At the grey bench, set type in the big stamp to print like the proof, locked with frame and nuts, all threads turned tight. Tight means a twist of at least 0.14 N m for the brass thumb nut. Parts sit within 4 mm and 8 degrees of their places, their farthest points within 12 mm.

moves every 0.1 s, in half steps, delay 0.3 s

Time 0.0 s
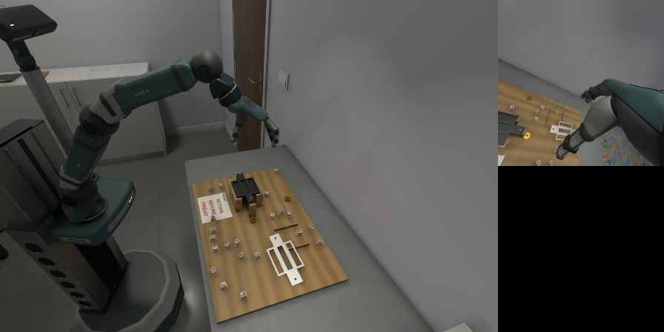C538 R504592399500600501600500493096t515488623i521606624m504606625e396579402

hold
R500498500
R500492500e500492500
R500482500e500482500
R500474500e498472500
R500468500e498464500
R500460500e500458500
R500452498e504460500
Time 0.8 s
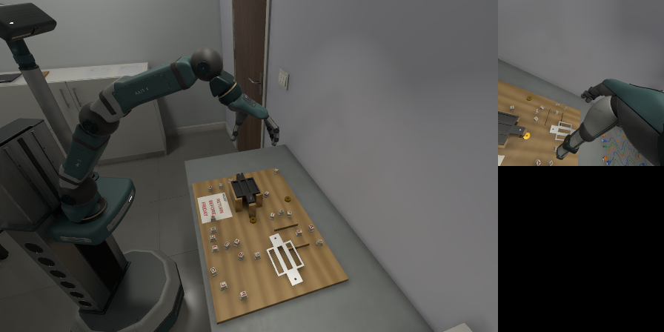C538 R504590399500600501600500493096t515488623i521606624m504606625e396576402

R500446498e508464498
R500448500e508464500
R500456500e502460500
R500458500e498456500
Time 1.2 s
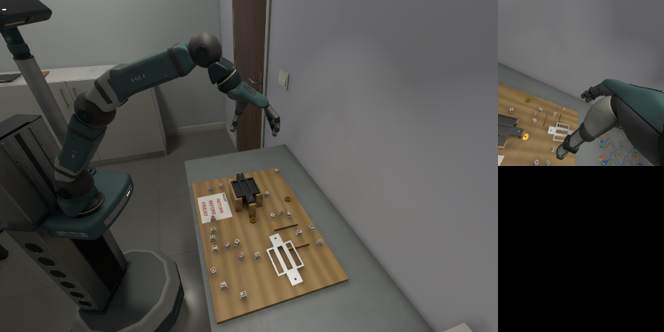C538 R505581399500600500600500493096t515488623i521606624m504606625e397568402

R500458500e498456500
R500456500e500458500
R500460500e498458500
R500458500e500458500
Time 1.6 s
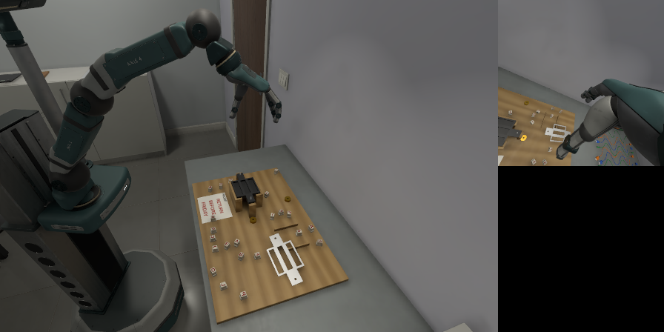C538 R504571399500600501600500493096t515488623i521606624m504606625e397559402

R500458500e498456500
R500458500e500456500
R500458500e498456500
R500456500e500458500
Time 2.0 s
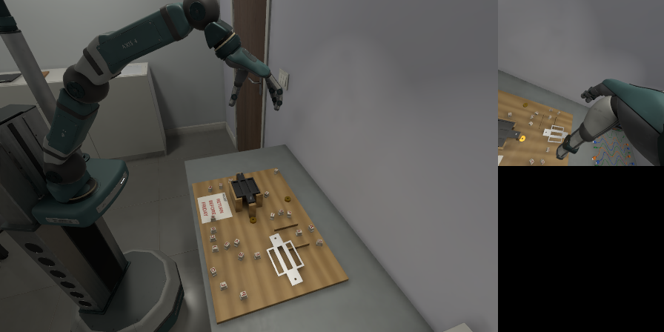C538 R504563399500600501600500493096t515488623i521606624m504606625e397552402

R500458500e500458500
R500460500e500458500
R500458500e500458500
R500458500e500458500
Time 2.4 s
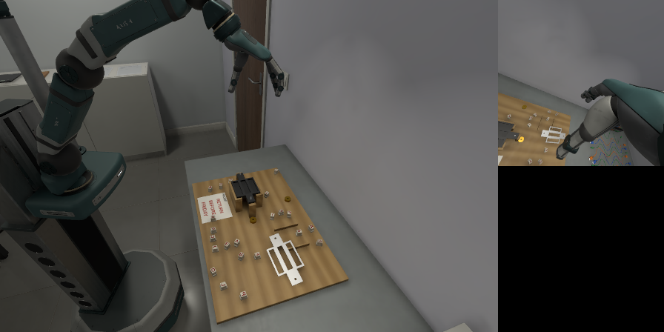C538 R504552399500600501600500493096t515488623i521606624m504606625e397541402

R500458498e500458500
R500458498e500458500
R500456500e500458500
R500458500e500456500
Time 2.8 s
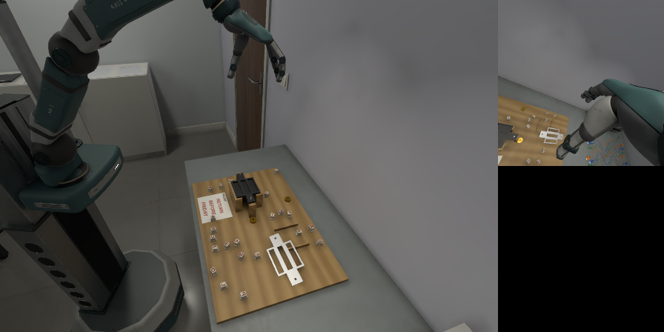C538 R504544399500600501600500493096t515488623i521606624m504606625e397532402

R500458500e500456500
R500456500e500458500
R500456500e498456500
R500458500e498456500
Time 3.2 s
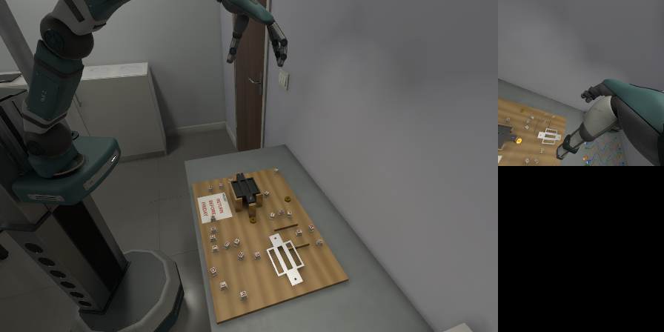C538 R505535399500600501600500493096t515488623i521606624m504606625e397523402

R500458500e498456500
R500460500e498456500
R500464500e494454500
R500472500e492454500
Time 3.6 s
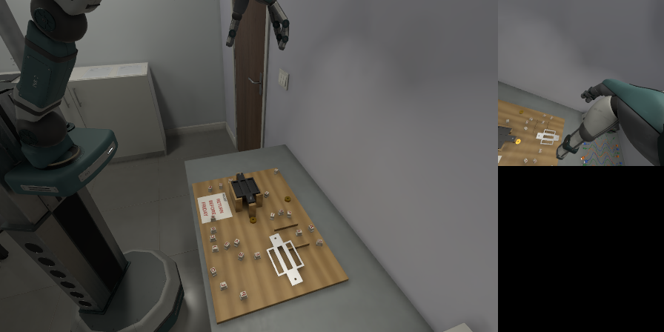C538 R505525399500600501600500493096t515488623i521606624m504606625e397513402

R498480500e494468500
Re498486500
R500496500
hold
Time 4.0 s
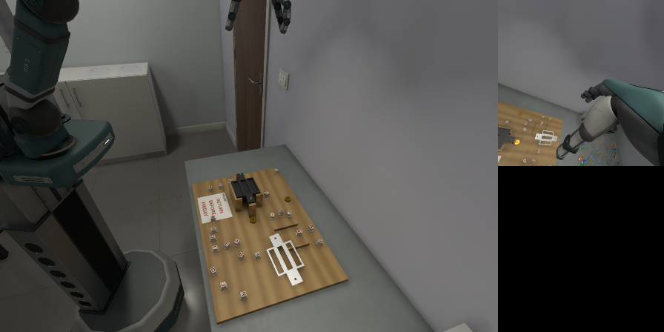C538 R505519399500600501600500493096t515488623i521606624m504606625e396505402

hold
hold
B500500495
B500500481
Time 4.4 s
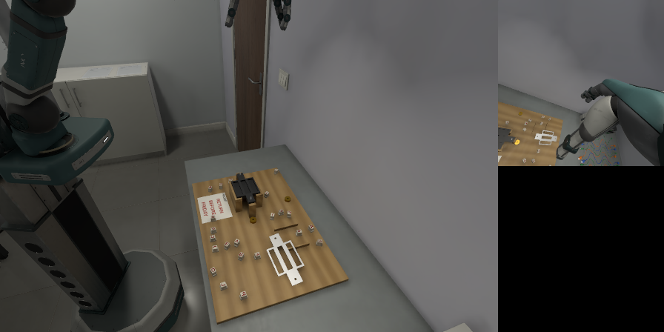C538 R504518399500600501600500493096t515488623i521606624m504606625e396504402

R500500496 B500500463
B500500452
B500500454
B500500469
B503500488
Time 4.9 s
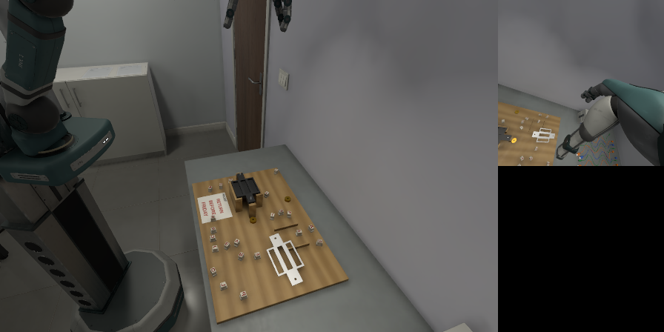C538 R504518387500600500599500486096t515488623i521606624m504606625e395504397

R501498506 B513500500
R502500502 B529500503
B543500502
B552500501
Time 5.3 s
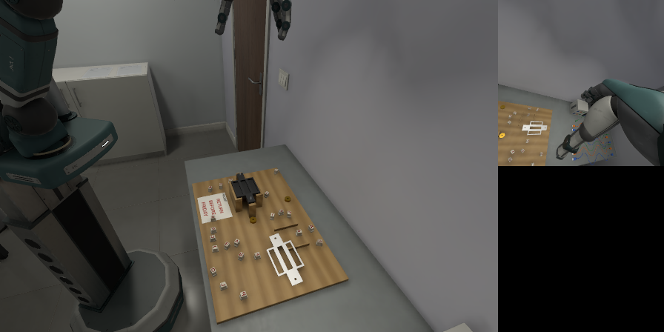C538 R502518374500600501598500478096t515488623i521606624m504606625e396505393

B552500501
B546500501
B533500501
B516500500
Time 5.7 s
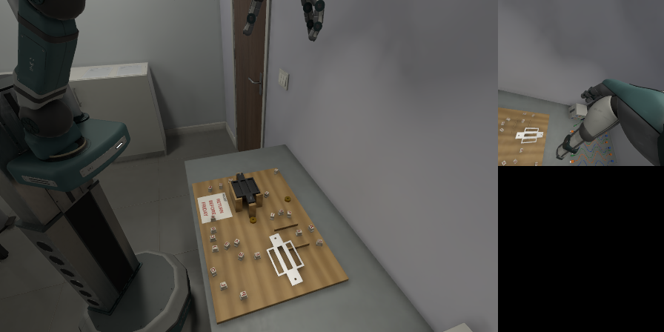C538 R521518370500600501598500479096t515488623i521606624m504606625e416504389

hold
hold
hold
hold
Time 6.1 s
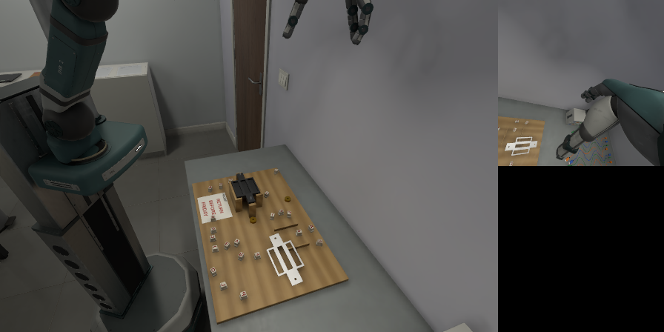C538 R533518368499600501598501479096t515488623i521606624m504606625e425505387

hold
hold
hold
hold
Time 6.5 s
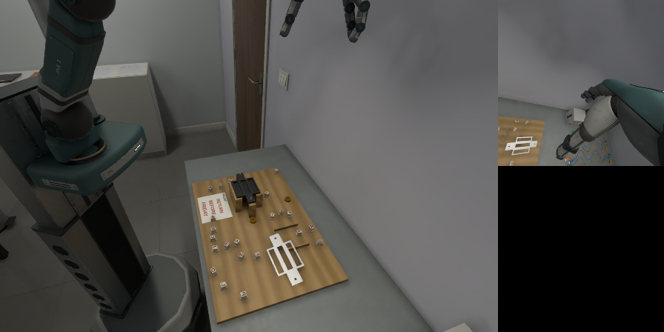C538 R532518368500600501598500479096t515488623i521606624m504606625e425505387

hold
hold
Ri498500500m500487500
Ri496500500m500461491
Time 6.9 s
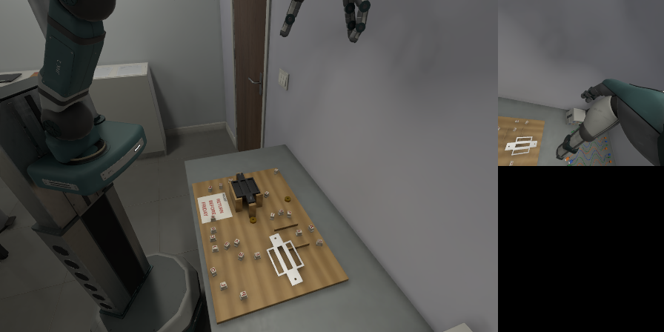C538 R532518368500600501598500479096t515488623i521606624m504606625e425504387

Ri495500500m501443468
Rm502452453
Ri498500500m502476459
hold
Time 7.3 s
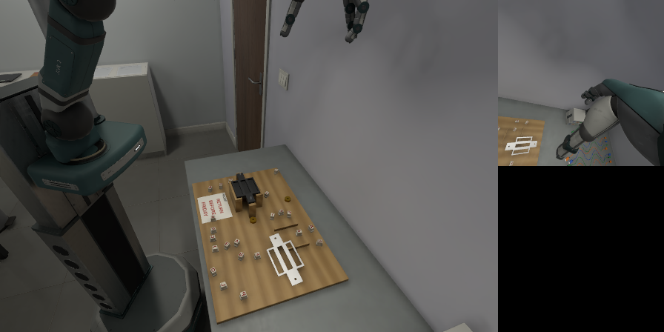C538 R532518368500600501598500479090t515488623i519605624m504580622e425504387

hold
hold
R492516503t500509501i499491501
R483534508t500511501i499489501
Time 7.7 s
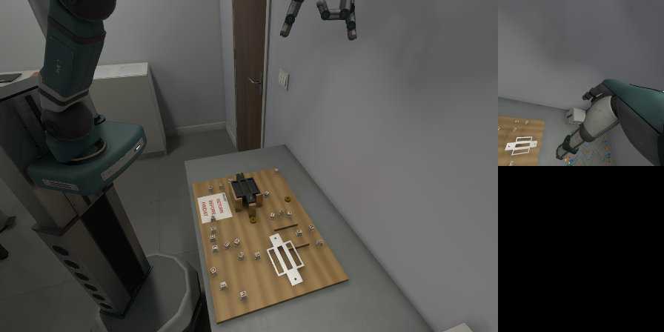C538 R532518368500600501598500479072t515488623i516605624m506544577e425504387

R473552513t500515501i500487501
R465568515t500512500i500487500
R456592520500500500500t500512500i500487500
R448608523502498500500t500513500i500488500
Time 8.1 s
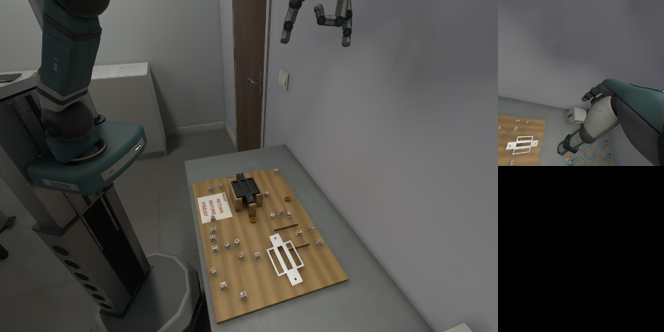C538 R530523369500600501598500479058t515497624i515596625m506544575e417500389

R442618526t500513500i500488500
R442620526t500511500i500488500
R442620524t500509500i500488500
R442620522t500509500i500495500
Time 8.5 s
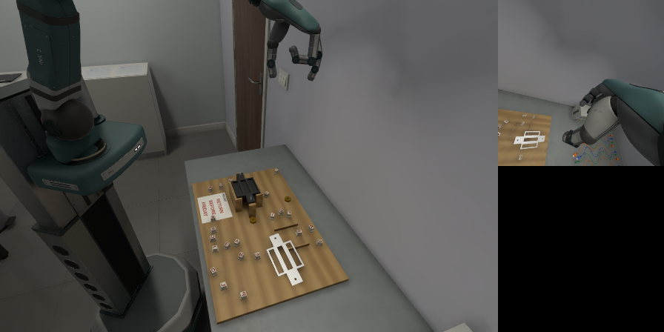C538 R520543374501600501598500479036t515512624i515581625m506544575e402494392

R440620522500498502500t500501500i500499500
R442620522500498500500t500508498i501490498m500500498
R442620522t500503500i500498500m500500499
R442620522t501509498i501491498m500500499
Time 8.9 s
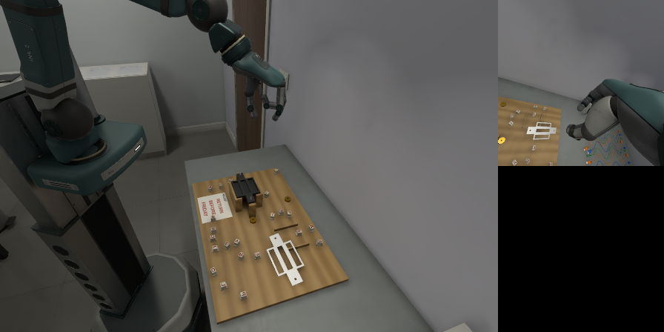C538 R508568378501600502598500480019t515523625i515569625m506544575e394492394

R442618520502498502500t500500501i499503501m500500501
R444616519
R447608517
R451598515
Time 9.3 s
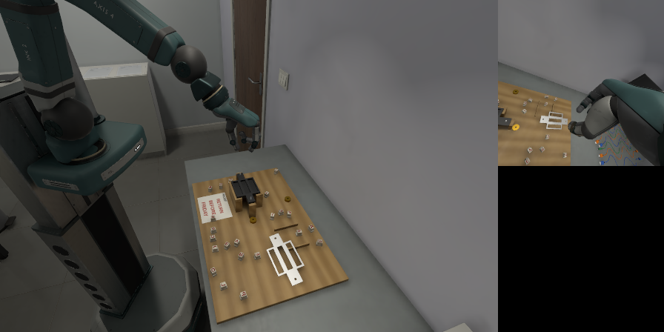C538 R495594383501600502598499481010t516529623i516563624m506544574e394492394

R461576512
R471556509
R480540506500500500500
R486528503
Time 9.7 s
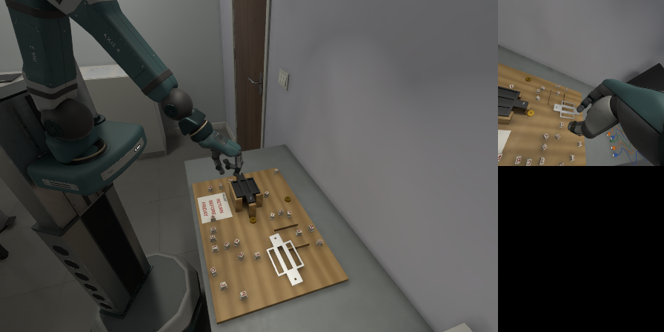C538 R484616386500600503598500482014t515527625i515567626m506544574e402494393

R492516503
hold
hold
hold
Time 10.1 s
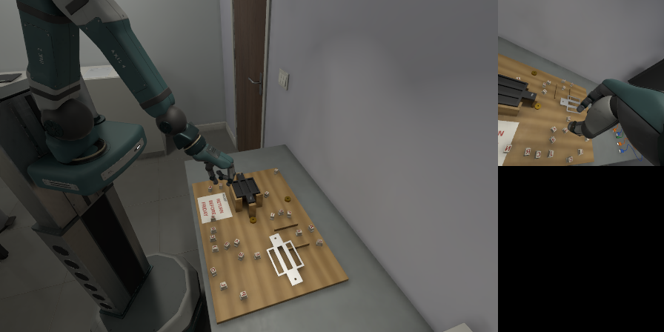C538 R480624387501600503598500482014t515527625i515567626m506544574e407495393

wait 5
R520534524500492500500
R543568548500486500500
R554586561500484500500
R552584561500484500500
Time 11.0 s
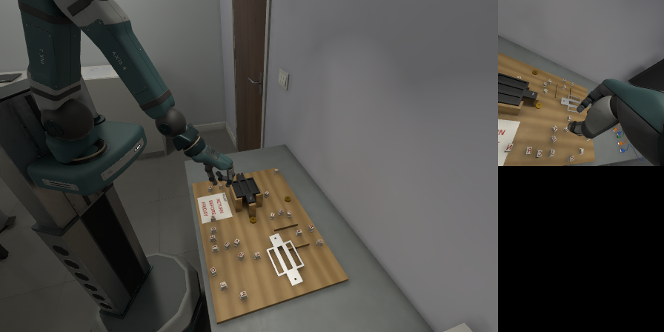C538 R480624388501600503598500483014t515527625i515567626m506544574e410497393

R543572554500486498500
R537560547502490498500
R530548539502492498500
R523538530500494500500
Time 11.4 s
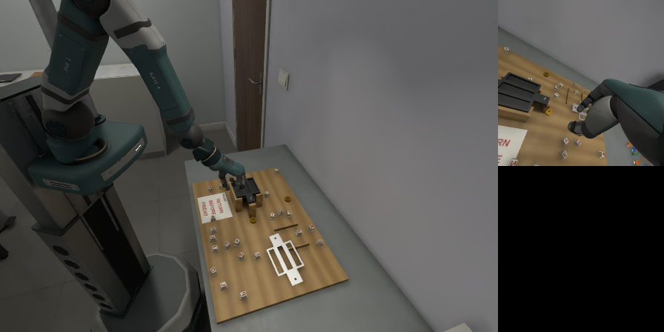C538 R491642400499600503600501495014t515527625i515567626m506544574e431509397

R514526523500494500500
R509518515
R507510507
hold
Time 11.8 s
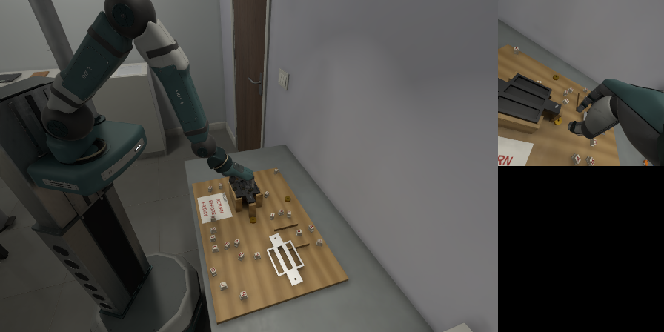C538 R497652407499600504600501500014t515527625i515567626m506544574e440516400

hold
hold
hold
hold
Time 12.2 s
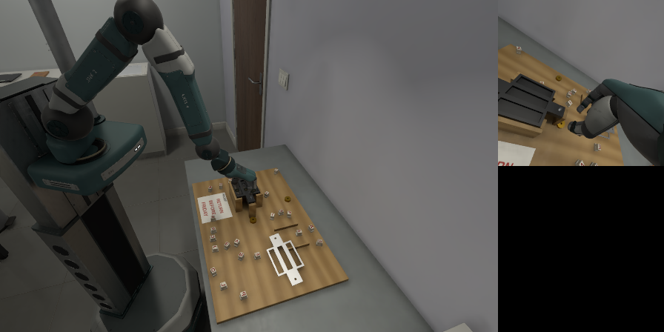C538 R498653408500600504600500501014t515527625i515567626m506544574e441518400

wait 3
R541524510492486499500
R582548518482472498500
R602562521478466498500
R598562519480468496500
R588564518481472494500
R578566517483474494500
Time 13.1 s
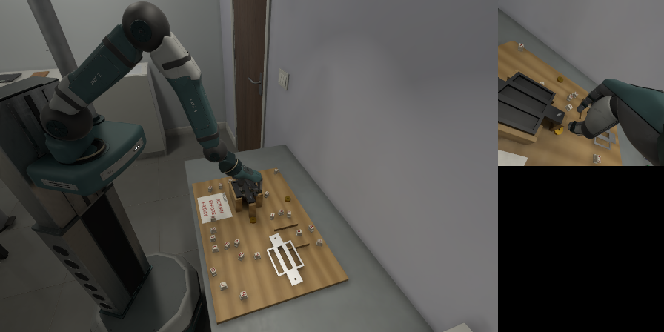C538 R509660410500600495599500514014t515527625i515567626m506544574e449528403

R566558516485478493500
R551548511487482495500
R535532505
R520520498
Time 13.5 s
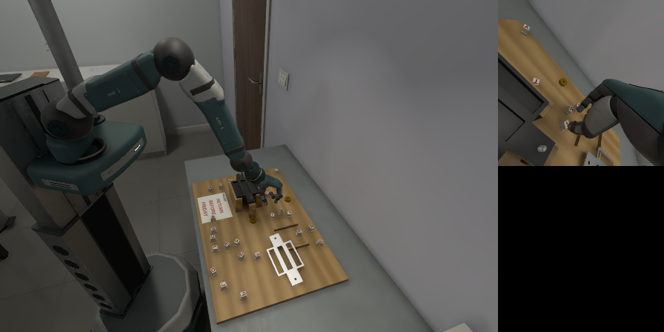C538 R527674414505598483594501534014t515527625i515567626m506544574e458545405

R508508497500500498500
hold
R500500500
hold
